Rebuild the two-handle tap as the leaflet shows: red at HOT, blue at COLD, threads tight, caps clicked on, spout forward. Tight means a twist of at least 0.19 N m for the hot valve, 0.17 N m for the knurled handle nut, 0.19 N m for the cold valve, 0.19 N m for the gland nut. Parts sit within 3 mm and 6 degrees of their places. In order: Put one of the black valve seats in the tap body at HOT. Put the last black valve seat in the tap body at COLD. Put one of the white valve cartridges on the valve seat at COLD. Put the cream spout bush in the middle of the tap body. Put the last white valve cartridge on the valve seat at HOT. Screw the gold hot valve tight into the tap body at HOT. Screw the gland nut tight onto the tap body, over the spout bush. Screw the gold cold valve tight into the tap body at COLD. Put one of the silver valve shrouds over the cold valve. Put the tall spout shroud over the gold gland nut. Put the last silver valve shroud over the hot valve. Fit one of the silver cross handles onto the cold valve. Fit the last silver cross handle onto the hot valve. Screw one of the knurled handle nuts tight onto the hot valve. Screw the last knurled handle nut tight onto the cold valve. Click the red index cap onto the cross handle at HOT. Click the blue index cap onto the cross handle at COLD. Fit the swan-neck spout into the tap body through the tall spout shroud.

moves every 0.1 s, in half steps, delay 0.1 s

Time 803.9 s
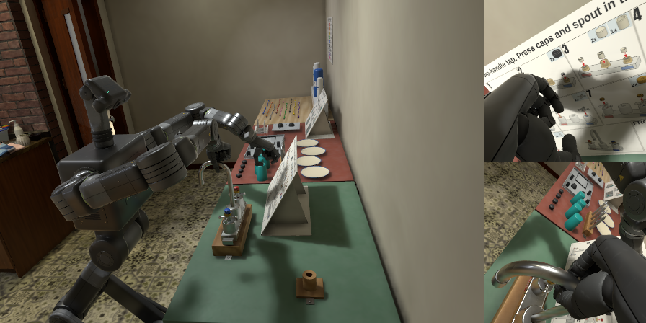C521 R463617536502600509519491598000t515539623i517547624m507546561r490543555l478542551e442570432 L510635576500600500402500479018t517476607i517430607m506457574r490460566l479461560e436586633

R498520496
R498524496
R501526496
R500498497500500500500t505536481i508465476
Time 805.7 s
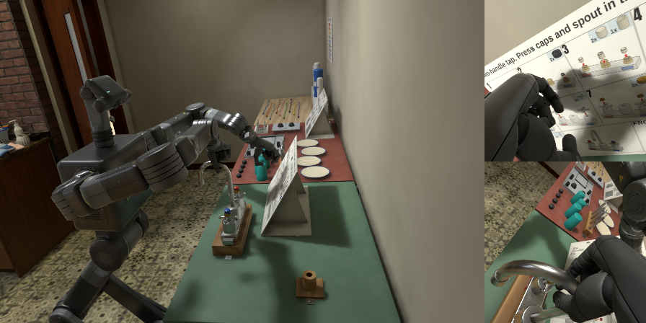C521 R463616536502600508519492598001t514533624i517552625m507545563r490542557l478541551e442570432 L511636576500600500402500479018t517476607i517430607m506457574r490460566l479461560e436586633

R497492500t501489500i499515500m500499508r500497504l501498504
Rt500495500r500499505l501499504
Rt500501501i500501501m500500503
Rt500502500i500499500m499500504r500501503l500501503
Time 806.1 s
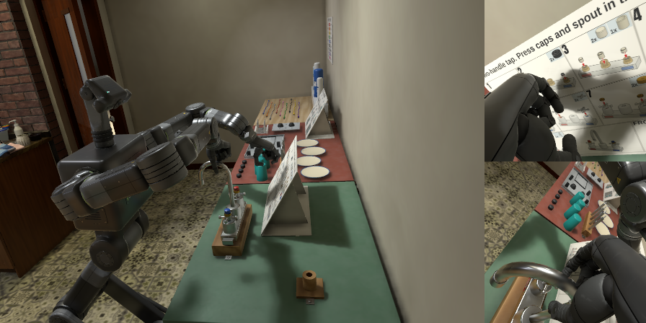C521 R463615536502600508519491598021t515521624i515571625m507544571r490540564l479539558e442569432 L511636576500600500402500479018t517476607i517430607m506457574r490460566l479461560e436586633

Rt500502500m499500504r500500502l500500501
R497496497m499500505l500500501
R497478497497500500500m500500505r500500501
R497458497493500502500
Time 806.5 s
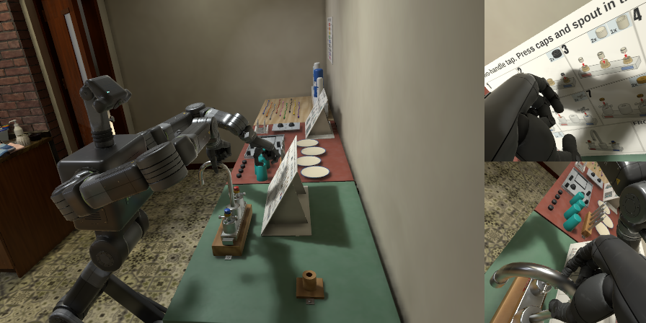C521 R463614536502600508519492598019t515523624i515571625m506543575r490540566l478539559e442569432 L511636576500600500402500479018t517476607i517430607m506457574r490460566l479461560e436586633

R498442493492500501500m501500500
R495436483492500501500m500500498e486466504
R491442457493500502500e480470481
R487452430494500501500e475484454
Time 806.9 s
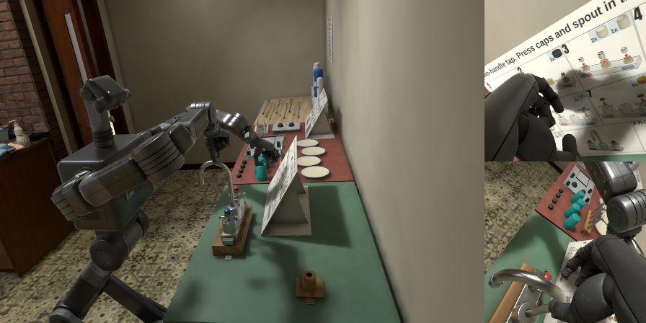C521 R463602532501600502519498598019t515523624i515570625m506543575r490540566l478539559e439563432 L510636576500600500402500479018t517476607i517430607m506457574r490460566l479461560e436586633

R485466413m500500499e470496435
R485478411e469504431
R486492425499500502500e474510443
R489504447e482512459
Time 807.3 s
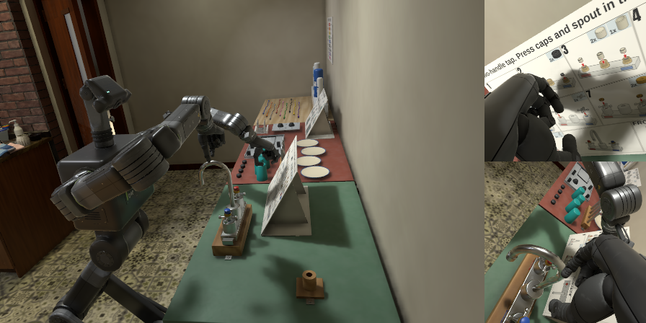C521 R460597516501600501519499598019t515523624i515570625m506543574r490540566l478539559e434562421 L510635576500600500402500479018t517476607i517430607m506457574r490460566l479461560e436586633

R493506474
hold
hold
hold
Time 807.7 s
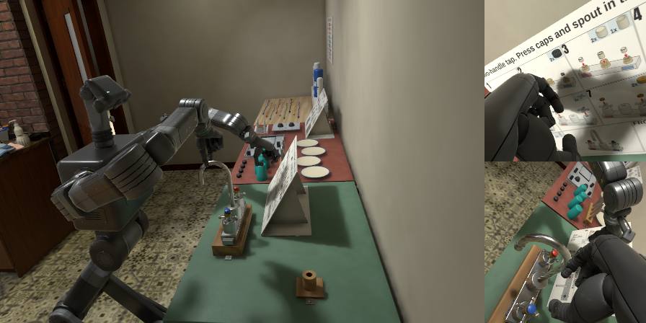C521 R459598512500600500519500598019t515523624i515570625m506543574r490540566l478539559e431564415 L511636576500600500402500479018t517476607i517430607m506457574r490460566l479461560e436586633

hold
hold
hold
hold
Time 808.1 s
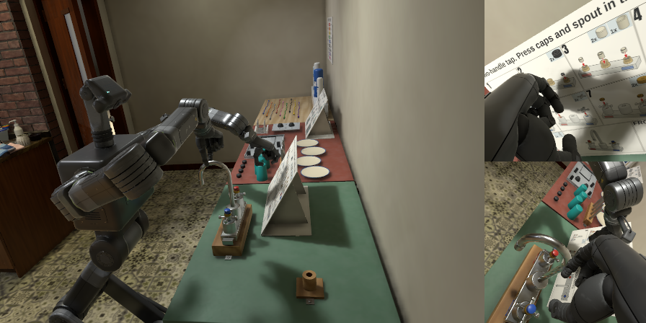C521 R459598511500600500519500598019t515523624i515570625m506543574r490540566l478539559e431564415 L511636576500600500402500479018t517476607i517430607m506457574r490460566l479461560e436586633

hold
hold
hold
hold
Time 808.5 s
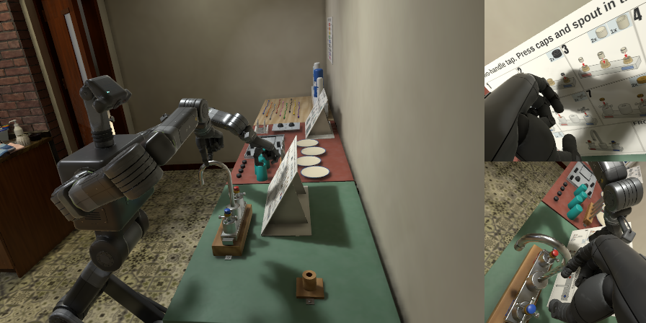C521 R459598512500600500519500598019t515523624i515570625m506543574r490540566l478539559e431564415 L511636576500600500402500479018t517476607i517430607m506457574r490460566l479461560e436586633

hold
hold
hold
hold
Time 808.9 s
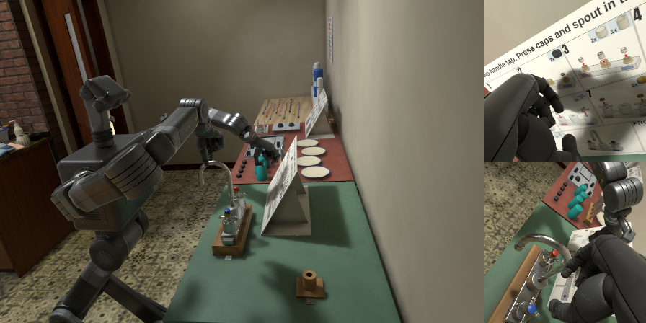C521 R459598512500600500519500598019t515523624i515570625m506543574r490540566l478539559e431564415 L511636576500600500402500479018t517476607i517430607m506457574r490460566l479461560e436586633

done
